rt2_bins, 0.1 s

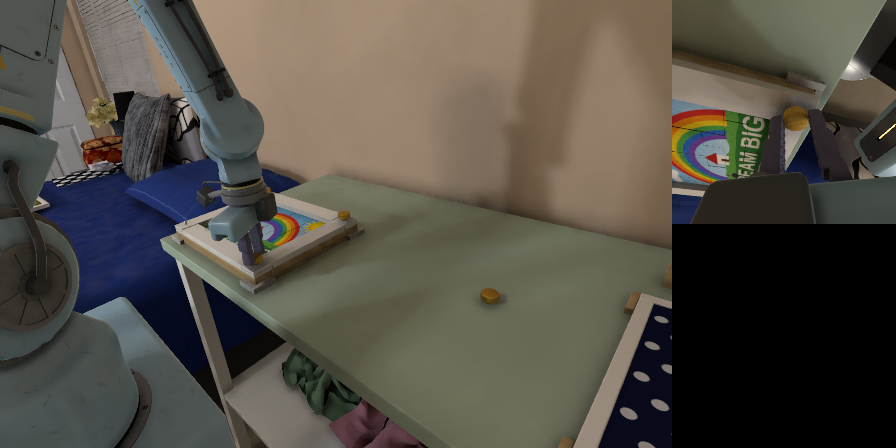R 371 116 56, 0 0 -100, -88 -48 -1, 23. Base. Camera 106 -381 341, 60 67 -42, 71 -70 -10

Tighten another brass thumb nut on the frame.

0 128 126 128 128 128 84 190 128 128 128
